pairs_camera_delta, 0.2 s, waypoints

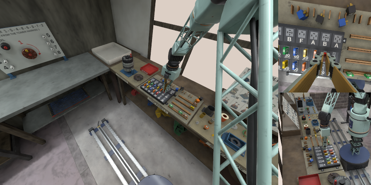R 245 -26 894, 0 67 74, 69 54 -48, 7. Base. Camera 711, 0 -67 -74

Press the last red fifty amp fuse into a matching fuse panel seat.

position x=+0 y=+1 z=+1 rotation rx=+0.0 ry=+0.0 rz=-0.1 grip=-7 | base forward=+0 left=+0 turn_left=+0.0
